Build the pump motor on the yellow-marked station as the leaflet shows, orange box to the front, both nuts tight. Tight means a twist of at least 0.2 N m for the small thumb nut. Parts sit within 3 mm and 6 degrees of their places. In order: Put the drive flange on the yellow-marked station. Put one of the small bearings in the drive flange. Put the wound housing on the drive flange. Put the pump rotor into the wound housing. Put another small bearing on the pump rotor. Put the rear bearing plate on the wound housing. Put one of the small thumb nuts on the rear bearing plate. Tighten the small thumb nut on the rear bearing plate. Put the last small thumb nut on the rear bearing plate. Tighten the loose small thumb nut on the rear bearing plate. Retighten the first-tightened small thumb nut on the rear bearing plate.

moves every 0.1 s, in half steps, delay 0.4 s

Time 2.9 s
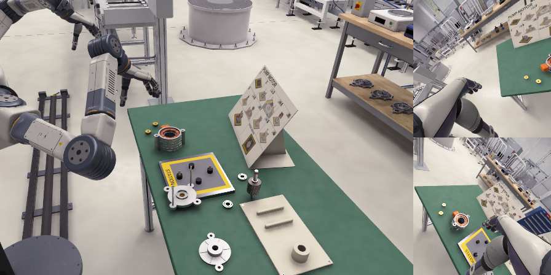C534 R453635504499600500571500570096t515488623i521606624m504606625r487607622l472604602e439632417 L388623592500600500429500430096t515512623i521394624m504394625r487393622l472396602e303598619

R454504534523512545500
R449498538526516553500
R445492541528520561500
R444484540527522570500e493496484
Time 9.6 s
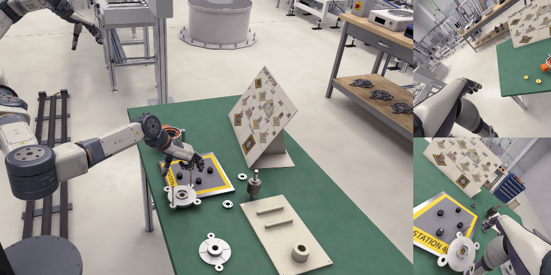C534 R492680466504600501596496528096t515488623i523606624m506606625r490540567l479539560e416624393 L388623592500600500429500430096t515512623i521394624m504394625r487393622l472396602e303598619

R502568501
R503550499
R502538501
R500528500
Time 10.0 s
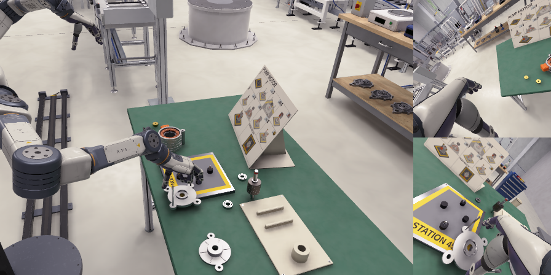C534 R492696466504600501596496528096t515488623i523606624m506606625r490540567l479539560e417625394 L388623592500600500429500430096t515512623i521394624m504394625r487393622l472396602e303598619

R500520500
hold
hold
R500500500
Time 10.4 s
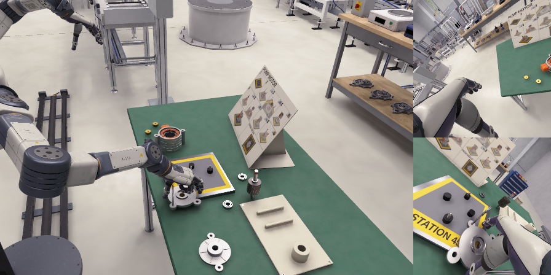C534 R492705466504600501596496528096t515488623i523606624m506606625r490540567l479539560e420626396 L388623592500600500429500430096t515512623i521394624m504394625r487393622l472396602e303598619

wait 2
Rt500510501i500492501m500489500
hold
Rt500504501i501493501m500495500
Rt500509502i500496501r500500499
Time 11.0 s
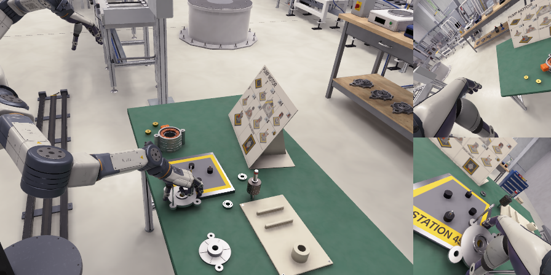C534 R492707466504600501596496528096t515488623i523606624m506606625r490540567l479539560e421627397 L388623592500600500429500430096t515512623i521394624m504394625r487393622l472396602e303598619

Rt500524503i500490502m500491500r500500497l500500498
Rt501537502i499484503m500485500l501500497
Rt502537501i499483502m500483500r500500497
Ri499481502m500482500r500500497l501501497
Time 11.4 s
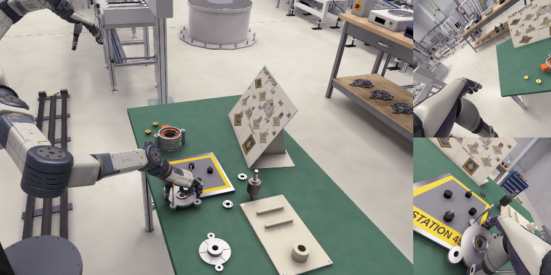C534 R493707466504600501596496528094t515491623i524600625m506600625r490540567l479539560e421627397 L388623592500600500429500430096t515512623i521394624m504394625r487393622l472396602e303598619

Rt502538500i499480502m500481500r500500497
Rr500500497l500500498
Rr500500497l500500498
R502498501
